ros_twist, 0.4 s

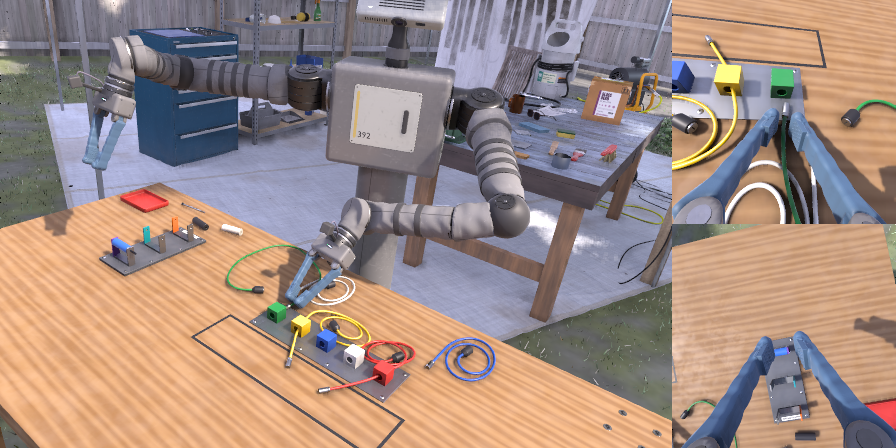R 507 -591 264, 38 -18 -91, -42 -91 0, 26. L 515 -88 23, 68 -39 -62, -49 -87 0, 14. Camera 1476 206 712, -88 -20 -44, -26 96 9

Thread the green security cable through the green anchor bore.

right_twist: {linear: {x: 0.000, y: 0.000, z: 0.000}, angular: {x: 0.00, y: 0.00, z: 0.00}}
right_gripper: {position: 0.026}
left_twist: {linear: {x: 0.000, y: -0.001, z: -0.002}, angular: {x: 0.00, y: 0.00, z: 0.00}}
left_gripper: {position: 0.000}
